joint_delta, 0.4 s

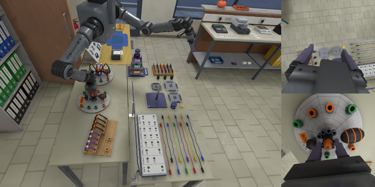R joints -13 80 -83 129 9 -48 156, 13 -324 91, 0 0 -100, 96 27 0, 44. L joints 68 -8 -16 52 -3 -92 21, 775 92 521, 50 6 -87, 4 -100 -5, 94. Torso joints 608. Base. Camera 581 -1140 1133, -11 68 -73, 97 24 8

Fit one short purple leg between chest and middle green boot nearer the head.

R497511500515505497500500 B500500500
